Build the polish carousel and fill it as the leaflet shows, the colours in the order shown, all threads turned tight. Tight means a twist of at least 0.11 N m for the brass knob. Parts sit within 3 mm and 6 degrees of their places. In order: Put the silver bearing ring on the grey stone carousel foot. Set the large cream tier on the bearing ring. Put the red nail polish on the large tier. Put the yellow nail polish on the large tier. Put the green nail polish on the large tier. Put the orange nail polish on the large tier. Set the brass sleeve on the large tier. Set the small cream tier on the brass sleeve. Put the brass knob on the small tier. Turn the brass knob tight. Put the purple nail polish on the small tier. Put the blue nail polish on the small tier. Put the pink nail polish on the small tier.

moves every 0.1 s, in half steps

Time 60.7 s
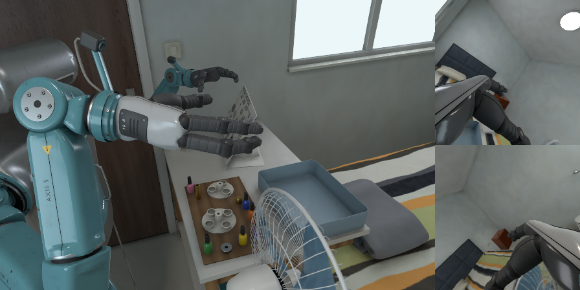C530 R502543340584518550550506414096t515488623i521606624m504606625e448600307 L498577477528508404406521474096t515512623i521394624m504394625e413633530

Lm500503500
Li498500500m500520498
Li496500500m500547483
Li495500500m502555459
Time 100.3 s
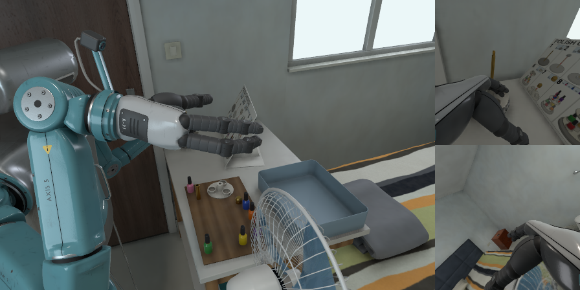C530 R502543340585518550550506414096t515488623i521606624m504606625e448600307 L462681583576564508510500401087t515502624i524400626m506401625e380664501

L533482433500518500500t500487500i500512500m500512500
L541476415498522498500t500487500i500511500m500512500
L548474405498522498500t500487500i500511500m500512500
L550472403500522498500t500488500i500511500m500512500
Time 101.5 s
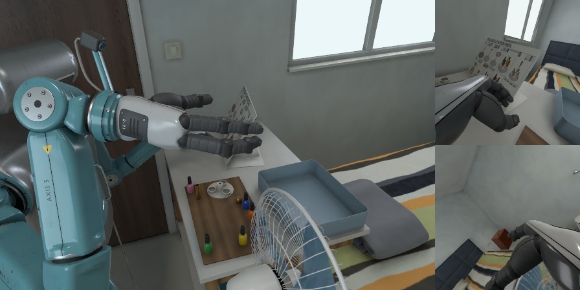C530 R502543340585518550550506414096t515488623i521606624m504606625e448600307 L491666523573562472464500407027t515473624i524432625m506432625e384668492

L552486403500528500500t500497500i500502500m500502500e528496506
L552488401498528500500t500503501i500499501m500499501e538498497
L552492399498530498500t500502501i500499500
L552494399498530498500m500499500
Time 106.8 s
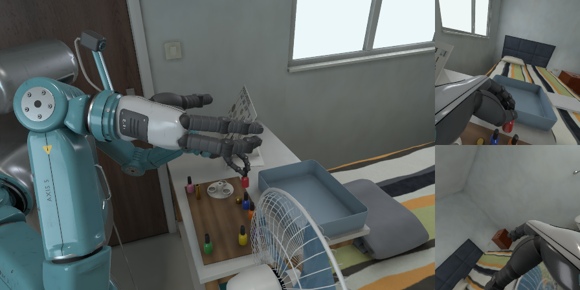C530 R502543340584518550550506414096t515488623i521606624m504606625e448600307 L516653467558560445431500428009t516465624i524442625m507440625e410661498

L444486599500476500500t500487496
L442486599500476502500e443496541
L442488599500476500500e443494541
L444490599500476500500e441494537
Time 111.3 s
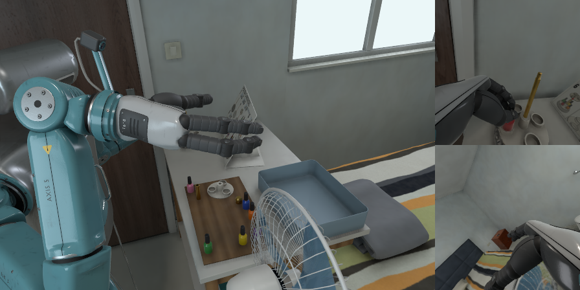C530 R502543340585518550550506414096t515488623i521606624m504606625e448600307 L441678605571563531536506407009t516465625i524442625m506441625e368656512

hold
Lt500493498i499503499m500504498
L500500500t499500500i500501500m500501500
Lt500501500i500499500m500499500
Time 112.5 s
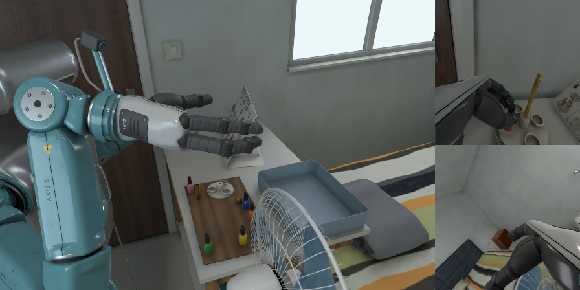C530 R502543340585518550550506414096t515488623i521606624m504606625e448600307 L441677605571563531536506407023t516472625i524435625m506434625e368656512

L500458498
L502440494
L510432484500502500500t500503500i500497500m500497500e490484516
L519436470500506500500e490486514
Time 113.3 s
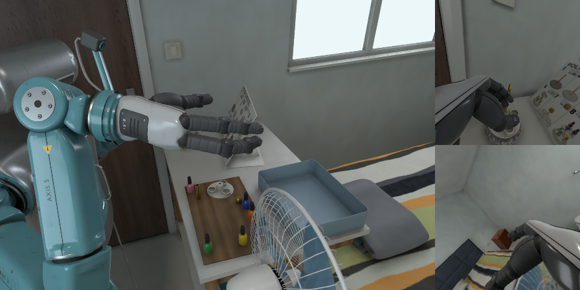C530 R502543340585518550550506414096t515488623i521606624m504606625e448600307 L452660586575563521523505403028t515475624i524432625m506431625e364654513

L554508407498522498500e498514478
L556510407498522498500e502514480
L556510407498524500500e504512484
L554510407498526500500e504510486
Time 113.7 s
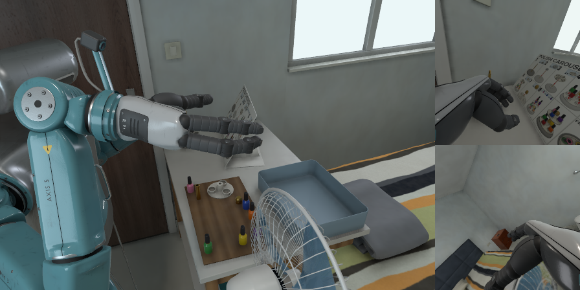C530 R502543340585518550550506414096t515488623i521606624m504606625e448600307 L463662566577563508507504400028t515475624i524432625m506431625e365657509

L552510407498526500500e504508488
L550510407498526498500e504508488
L546512405498526498500e506508488
L544512403498526500500e508510488
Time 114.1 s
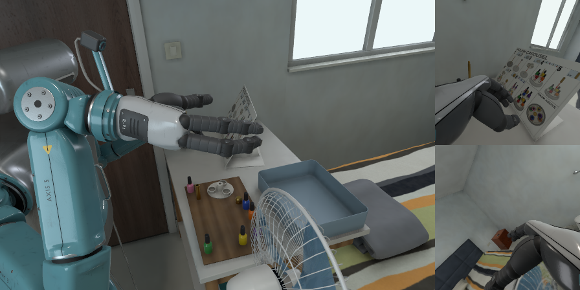C530 R502543340585518550550506414096t515488623i521606624m504606625e448600307 L473664545578563493488503401028t515475624i524432625m506431625e366659506

L542510401498526500500e512510488
L540510401498524500500e514510486
L538510401498524500500e516510484
L538510399498524500500e518512482
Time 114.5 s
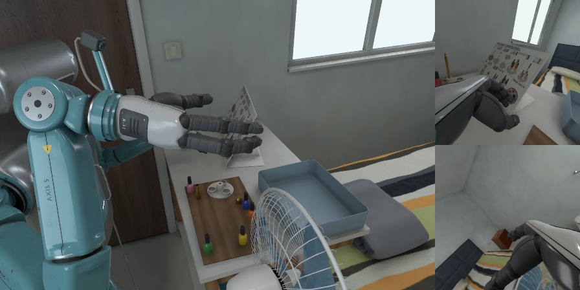C530 R502543340585518550550506414096t515488623i521606624m504606625e448600307 L481666526576563481474502404028t515475624i524432625m506431625e369662503

L536510399498522498500e520514480
L534510399498522498500
L532510397498522500500
L530510396498522500500
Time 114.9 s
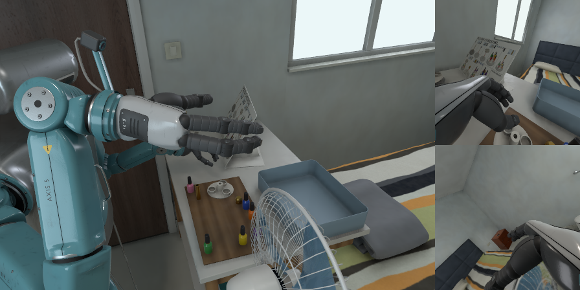C530 R502543340585518550550506414096t515488623i521606624m504606625e448600307 L489668501571562467457501410028t515475624i524432625m506431625e374665498

L528512396498520500500
L528512396498520500500e527510470
L528510394498520500500e529508470
L526510394498520500500e529510466
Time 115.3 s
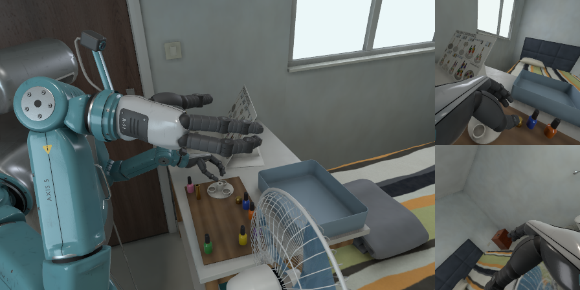C530 R502543340585518550550506414096t515488623i521606624m504606625e448600307 L495671479566561456444500417028t515475624i524432625m506431625e380668491

L524510394500520500500e532508479
L524508394500518498500e534504489
L522510396498518500500e540500497
L522510394498520500500e542498495
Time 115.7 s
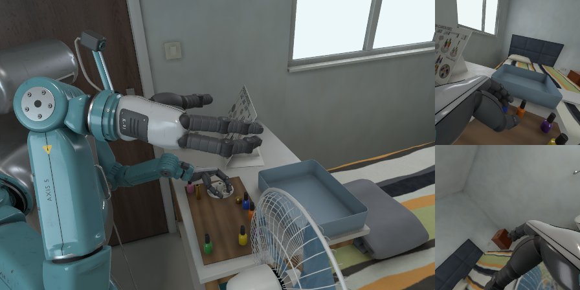C530 R502543340585518550550506414096t515488623i521606624m504606625e448600307 L499673456559561448434500425028t515475624i524432625m506431625e388669487

L520510404498520500500e538498487
L515508418498516500500e536496495
L511506440498512500500e532494507
L507504466500508500500
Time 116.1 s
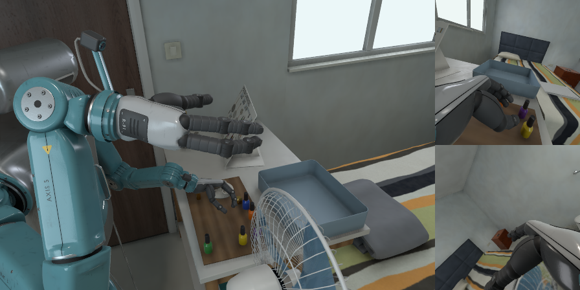C530 R502543340585518550550506414096t515488623i521606624m504606625e448600307 L502674440554561441426500432028t515475624i524432625m506431625e396668485

L504502484500506500500
L502500492
L500500496
hold
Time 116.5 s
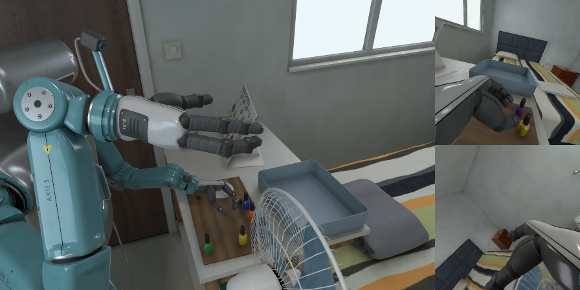C530 R502543340585518550550506414096t515488623i521606624m504606625e448600307 L502674439553561440425500434028t515475624i524432625m506431625e397668485

hold
hold
L506506492e508500500
L514514484e516498500
L524526474e526496494
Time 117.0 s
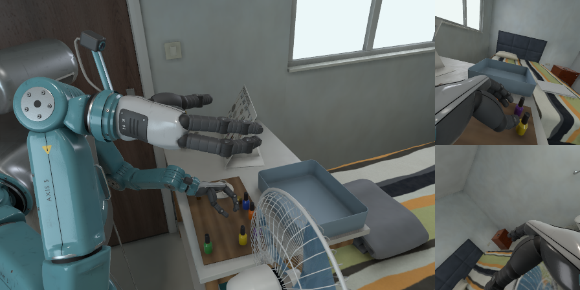C530 R502543340585518550550506414096t515488623i521606624m504606625e448600307 L504676437553561440425500434028t515475624i524432625m506431625e399667485

L529534466e532494491
L527532466e534492495
L522526474e532490501
L518520482e526492500
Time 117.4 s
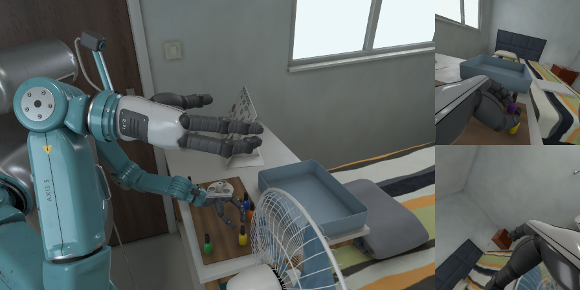C530 R502543339585518550550506414096t515488623i521606624m504606625e448600307 L509682431553561440425500434028t515475624i524432625m506431625e406666484

L514516484t500497500i500502500m500503500e520494498
L512512484t500495500i500504500m500505500e518494498
L510510488i500504500m500505500e516494500
L506508494t500496500i500505500m500505500
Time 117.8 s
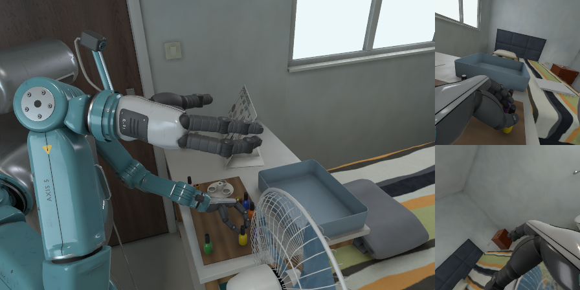C530 R502543340585518550550506414096t515488623i521606624m504606625e448600307 L512685428553560440425500434020t515471624i524435625m506436625e410665483

Lt500497500i500505500m500505500
Lt500497500i500505500m500505500
Lt500496500i500505500m500506500
Lt500501500i500505500m500501500
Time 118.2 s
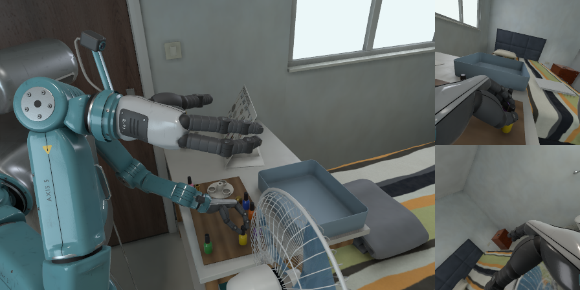C530 R502543340585518550550506414096t515488623i521606624m504606625e448600307 L512685427553561440425500434013t515468624i524440625m507440626e410664483

Li500505500m500500499
hold
Lt500492498i500501499m500505498
Lt501487497i499502498m499507498
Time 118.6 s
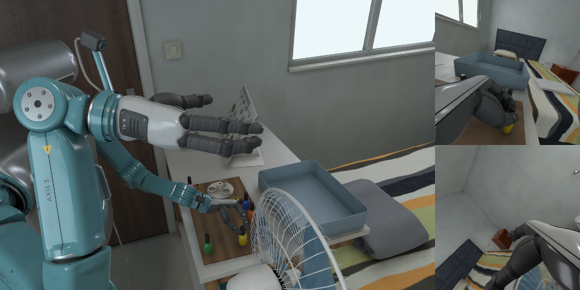C530 R502543340585518550550506414096t515488623i521606624m504606625e448600307 L512685427553561440425500434013t515470624i524444626m507441625e410664483

Lt501490498m500505499
Lt501491498i499504499
L500492502t501490498m500506498
L500480504t501490497
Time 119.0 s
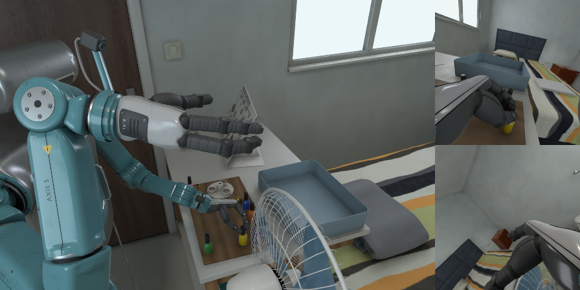C530 R502543340585518550550506414096t515488623i521606624m504606625e448600307 L512685427553561440425500434010t515467624i524443625m507442626e410664483

L494462520498496500500i499505498
L485446546500490498500m499507497
L479440572500484500500t501490497e483498540
L475444586500482500500t501488497e479494550
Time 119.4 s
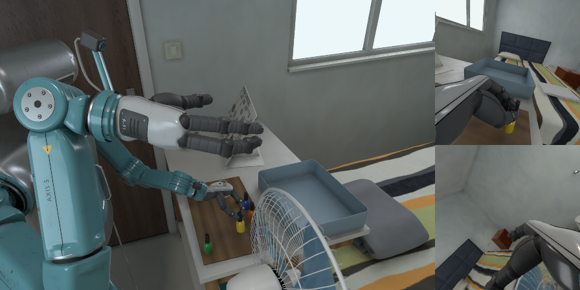C530 R502543339584518550550506414096t515488623i521606624m504606625e448600307 L510677434556560443428500430010t515468624i524444625m507442626e408664489

L472448594500482500500t501487496i499505498e475492554
L472450596500482500500m499507496e473492552
L472450596500480500500t501487496e475490548
L472450596500480500500e477486548
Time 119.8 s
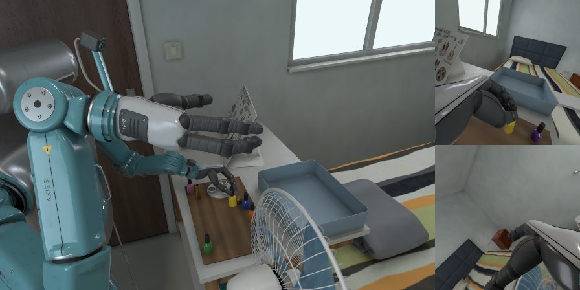C530 R502543340584518550550506414096t515488623i521606624m504606625e448600307 L504664456564560452440500420009t515467624i524444625m506443625e403662500

L472450596500480500500e477484548
L472450596500480500500e479482546
L472450596500480500500e479480546
L472452598500480500500e477476548
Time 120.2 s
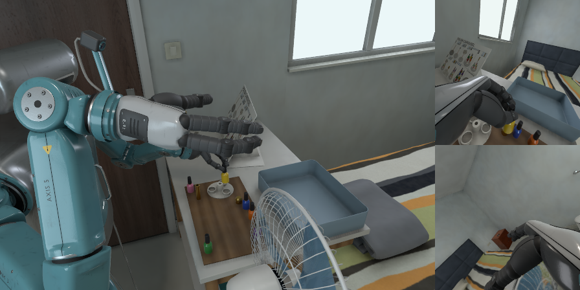C530 R502543340584518550550506414096t515488623i521606624m504606625e448600307 L498654477570560461452500412009t515467624i524444625m506443625e398659510

L472456598500480500500e475474546
L472460600500480500500e473474546
L472462600500480500500e469472543
L470466600502480500500
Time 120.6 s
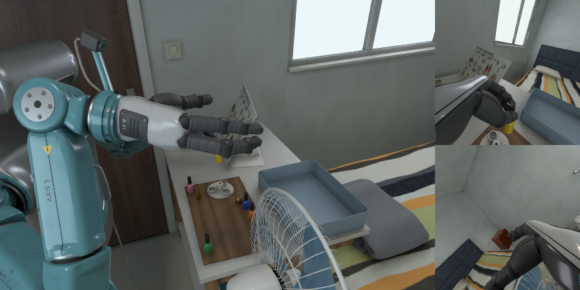C530 R502543340584518550550506414096t515488623i521606624m504606625e448600307 L492645498575560471465499406009t515467624i524444625m506443625e392653519

L470468602502480500500
L470474604500480500500
L470478604500480500500e464476525
L470482604500478500500e466478521
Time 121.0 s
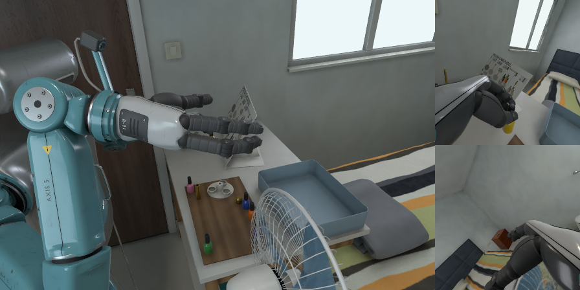C530 R502543340584518550550506414096t515488623i521606624m504606625e448600307 L486639520578560482478499402009t515467624i524444625m506443625e383648525

L470484606500478502500
L470488606502478500500
L470494606502478500500t500487496e472492504
L470500606500478500500e476492504
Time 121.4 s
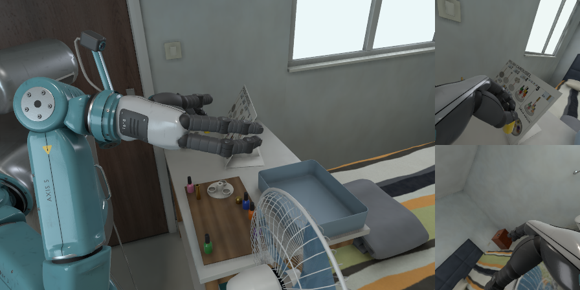C530 R502543340584518550550506414096t515488623i521606624m504606625e448600307 L480637543580560494493499400009t515467624i524444625m506443625e377645527

L470502606500478500500e480494502
L470508606500478500500e486498500
L470512606502480500500e490498500
L470514604502480500500e494496504
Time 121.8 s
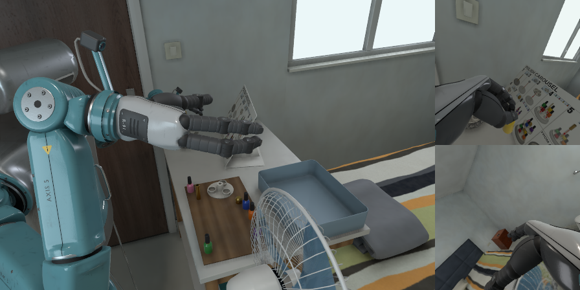C530 R502543340584518550550506414096t515488623i521606624m504606625e448600307 L474638566580560506508499400009t515467624i524444625m506443625e373644528

L470514604502480500500e498494506
L470514606500478500500e504492508
L470514606500478500500e508488510
L470514604500480500500
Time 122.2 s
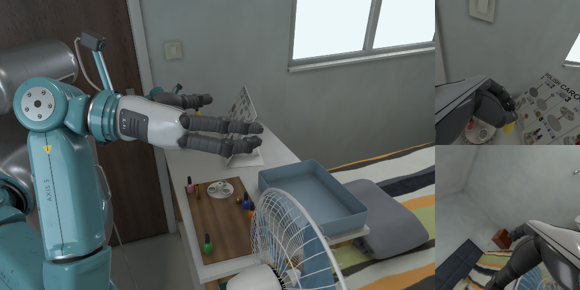C530 R502543340584518550550506414096t515488623i521606624m504606625e448600307 L468641586578560516521499402009t515467624i524444625m506443625e374642530

L472520600502480500500
L474534590502478500500
L481550572500482500500e516500502
L487562548e508504498
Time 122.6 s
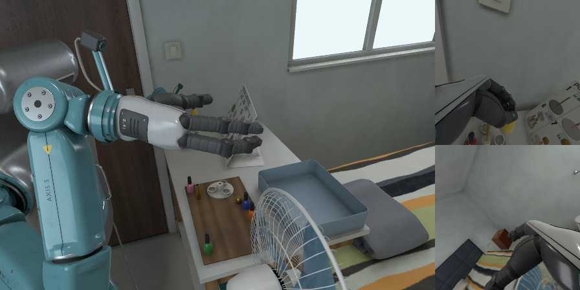C530 R502543340584518550550506414096t515488623i521606624m504606625e448600307 L462647606575560527535499406009t515467624i524444625m506443625e377641531

L494570528e506512490
L498576510t499487496m500508496e506522482
L500574502e508524480
L500572498e508522482
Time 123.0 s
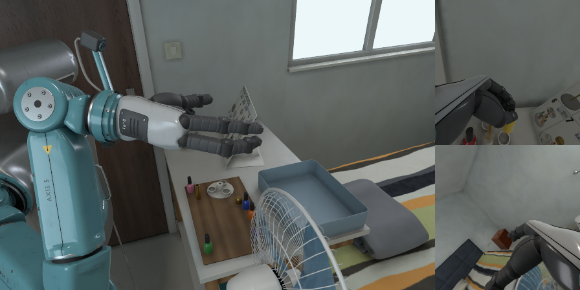C530 R502543340584518550550506414096t515488623i521606624m504606625e448600307 L461664612574560529536499407009t515467624i524444625m506443625e378645528

L500558498
L500538500
L500520500
L500508500
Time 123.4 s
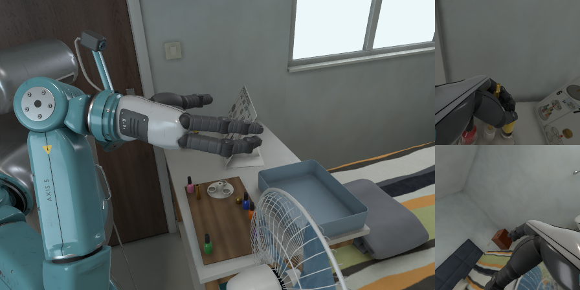C530 R502543340585518550550506414096t515488623i521606624m504606625e448600307 L461672611574560529537499407009t515467624i524444625m506443625e380647526

hold
L500500500
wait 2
L502500500502500502500
L506502500502500506500
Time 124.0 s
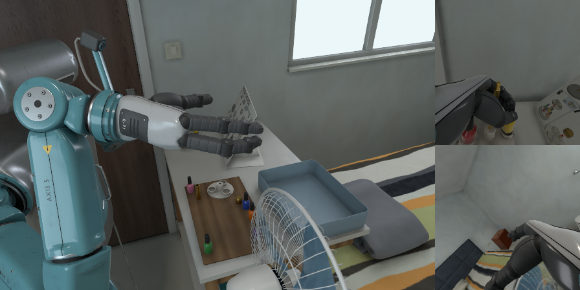C530 R502543340585518550550506414096t515488623i521606624m504606625e448600307 L461673612574560529537500407009t515467624i524444625m506443625e380647526

L506506500502500508500
L506506500504500508500
L504508500
L502510500
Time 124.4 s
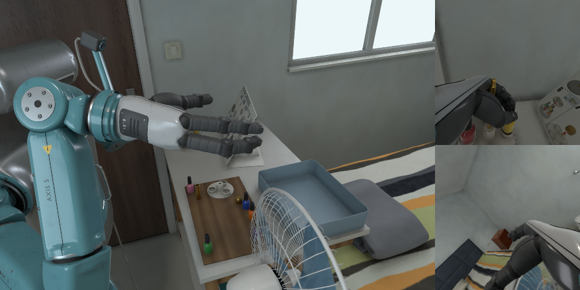C530 R502543340585518550550506414096t515488623i521606624m504606625e448600307 L462675612571564530536504407009t515467624i524444625m506443625e382647526

L500512500
L500512500
L500510500
L500510500
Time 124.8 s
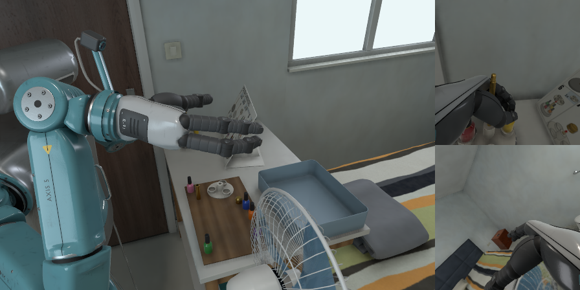C530 R502543340585518550550506414096t515488623i521606624m504606625e448600307 L462677612571563530536503407009t515467624i524444625m506443625e383648525

L500508500
L500504500
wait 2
Lt500494498i499503499m500504498
L500502500t499500500i500501500m500501500
Lt500501500i500499500m500499500
Lt500501500i500498500m500498500
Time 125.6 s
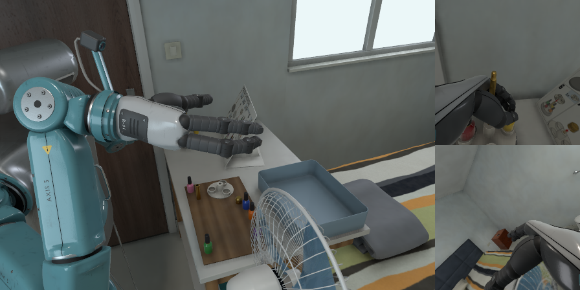C530 R502543339585518550550506414096t515488623i521606624m504606625e448600307 L462678612571563530537503407011t515469624i524443625m506442625e383648525

Lt500502500i500498500m500498500
L500500500t500502500i500497500m500497500
Lt500504500i500494500m500495500
Lt500502500m500495500
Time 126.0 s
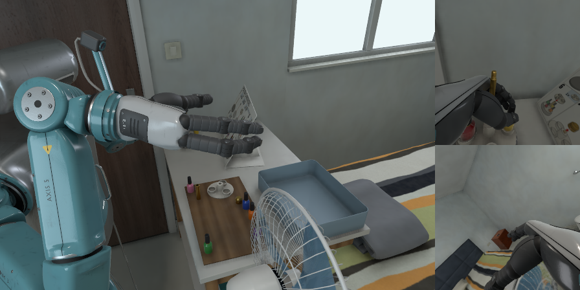C530 R502543340585518550550506414096t515488623i521606624m504606625e448600307 L462678612571564530537503407018t515471625i524439625m506438625e383648525

Li500496500
L500492500t500499500
L500478500
L500456500
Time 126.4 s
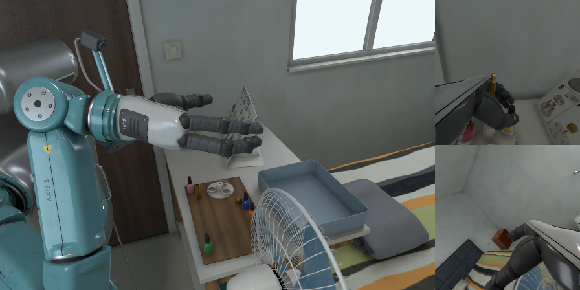C530 R502543340585518550550506414096t515488623i521606624m504606625e448600307 L462677612571563530536503407022t515472625i524435625m506435625e383648525

L500436500e486478520
L502424498e486474524
L502422494e490476522
L508426482500502500500t500503500i500497500m500497500
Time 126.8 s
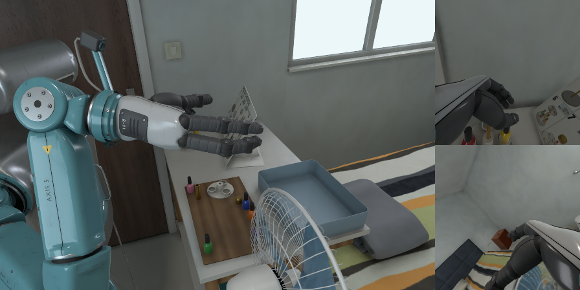C530 R502543340585518550550506414096t515488623i521606624m504606625e448600307 L462661611571563530537503407022t515472625i524435625m506435625e380644529

L517434464500508502500
L525456440498514500500
L535480417498522500500e484506494
L542502403498526500500e482512488
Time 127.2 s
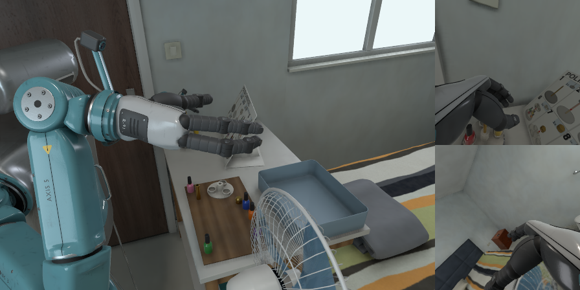C530 R502543340585518550550506414096t515488623i521606624m504606625e448600307 L466651602573564525530503405028t515474625i524432625m506432625e378643529

L542512399500526500500e486516484
L544516399500524500500e492518482
L544516399498524500500e496518484
L544514399498526500500e498514486
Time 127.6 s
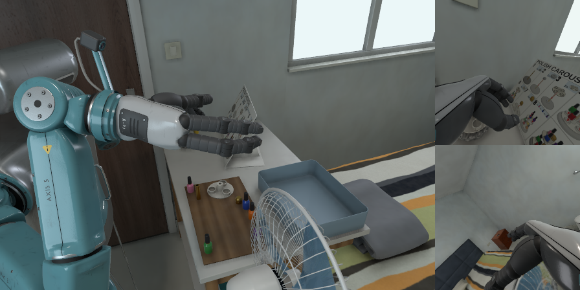C530 R502543340585518550550506414096t515488623i521606624m504606625e448600307 L475654580576564512513503401028t515475625i524432625m506432625e376647526

L542516399498528500500e498512488
L538516397498530498500e498510488
L534516395498530500500e496510490
L528516394498530500500e496510490
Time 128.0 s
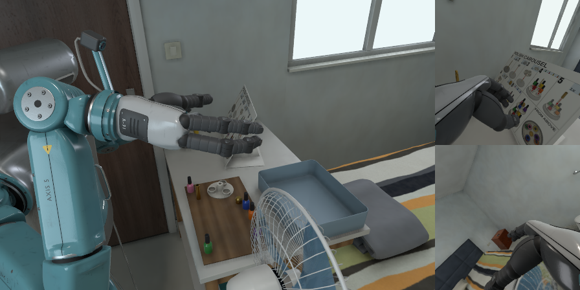C530 R502543340585518550550506414096t515488623i521606624m504606625e448600307 L484657557577564496493502400028t515475625i524432625m506432625e376649523

L524516394498530500500e496510490
L518516392498530500500e496510488
L514516390498528500500e496510486
L510516390498526500500e498512486
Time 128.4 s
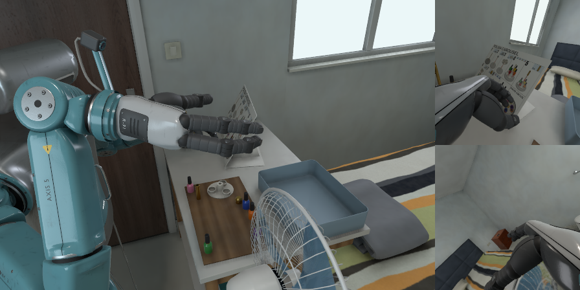C530 R502543340584518550550506414096t515488623i521606624m504606625e448600307 L489661531573564477470501405028t515475625i524432625m506432625e375652521

L506516390500526498500e498514484
L502516392500526498500
L498518390498526500500
L496516390498526500500
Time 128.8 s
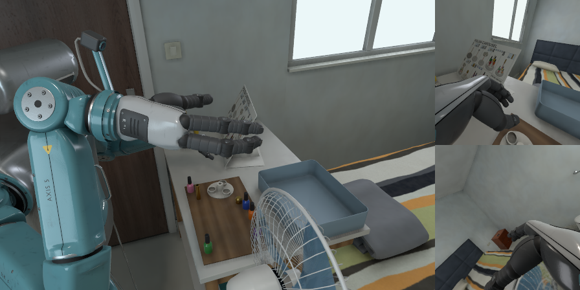C530 R502543340585518550550506414096t515488623i521606624m504606625e448600307 L489664507569563464453501412028t515475625i524432625m506432625e375655516

L492516390498524500500e502514480
L488516390498524500500
L486516392498524500500
L484516392500522500500
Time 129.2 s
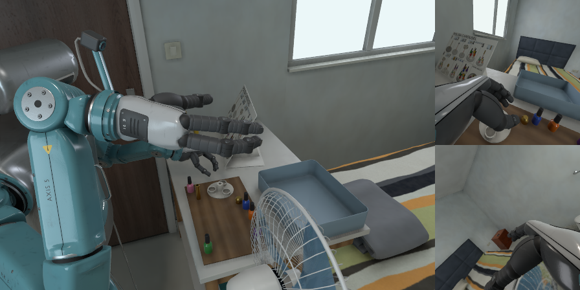C530 R502543340585518550550506414096t515488623i521606624m504606625e448600307 L487668483561563452438501421028t515475625i524432625m506432625e375659510

L482516392500522500500e503518466
L480514390498522500500e505516466
L478516392498522500500e503518462
L476516392498522500500e503518460
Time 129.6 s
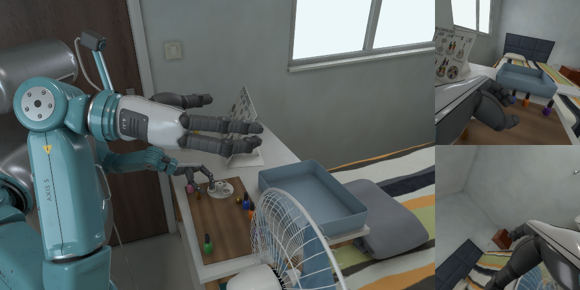C530 R502543340585518550550506414096t515488623i521606624m504606625e448600307 L482671460553563443427501432028t515475625i524432625m506432625e376663502

L476516392498522500500e503516462
L476514402500522500500
L479512416500520500500
L485508436498516500500
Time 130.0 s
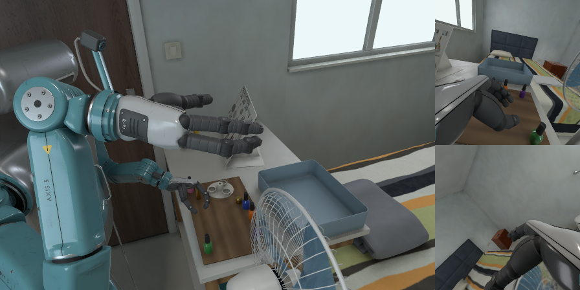C530 R502543340585518550550506414096t515488623i521606624m504606625e448600307 L477673441545563437418501442028t515475625i524432625m506432625e376666494

L491506460498510500500
L494504480
L498502490
L500500496500502502500
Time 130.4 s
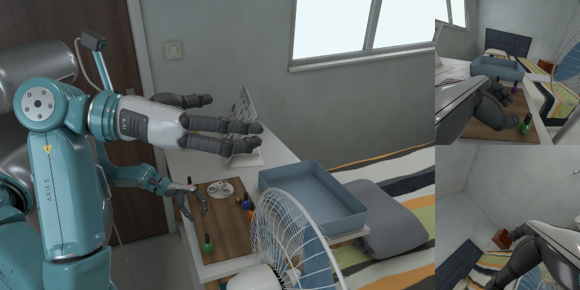C530 R502543340585518550550506414096t515488623i521606624m504606625e448600307 L475675433542562434415500447028t515475625i524432625m506432625e377667491

L500500500
L500500502500500500500
hold
hold
